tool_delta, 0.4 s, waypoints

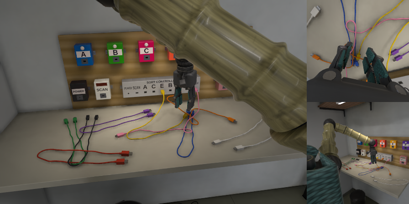R 121 422 835, 3 100 5, -85 0 52, 42. Base. Camera 527, -1 44 90, 100 3 0

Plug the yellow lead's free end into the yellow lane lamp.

R496502504500500500500 B500500500
